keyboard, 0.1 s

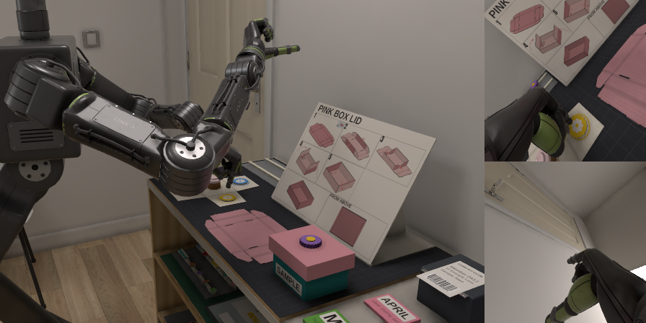R 93 101 1270, 80 -20 57, -59 -41 69, 72, tips 15 -12 123, 16 105 124, 6 43 75, -10 41 67, -21 39 60. L -42 505 1298, 0 100 0, -99 0 -16, 0, tips 21 -44 81, 18 -48 125, 6 -43 74, -10 -40 66, -22 -39 60. Base. Camera 1362, 0 32 95, 100 0 0

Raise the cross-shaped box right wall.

R> a2 f31 s2 k2 q3 j9 x1
